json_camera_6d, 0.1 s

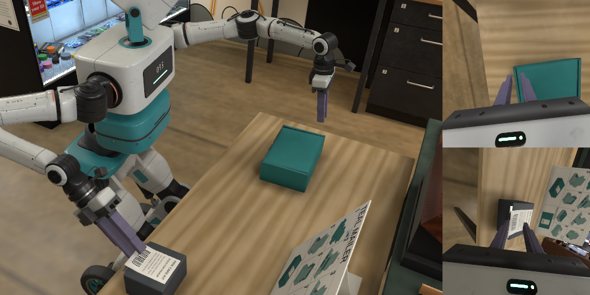R -213 251 1054, 61 77 20, 67 -36 -65, 38. L 347 -108 1477, 9 83 55, -40 54 -74, 24. Base. Camera 939, 4 -80 -60
{"right": {"position": [-0.213, 0.251, 1.054], "rotation": [0.429, -0.527, 0.733, 0.666, -0.364, -0.651], "gripper": 0.038}, "left": {"position": [0.347, -0.108, 1.477], "rotation": [0.911, 0.153, -0.382, -0.401, 0.538, -0.741], "gripper": 0.024}, "base": [0.000, 0.000, 0.000]}

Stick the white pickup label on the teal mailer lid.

{"right": {"position": [-0.211, 0.249, 1.051], "rotation": [0.428, -0.527, 0.734, 0.664, -0.367, -0.651], "gripper": 0.038}, "left": {"position": [0.347, -0.108, 1.477], "rotation": [0.911, 0.153, -0.382, -0.401, 0.538, -0.741], "gripper": 0.024}, "base": [0.000, 0.000, 0.000]}
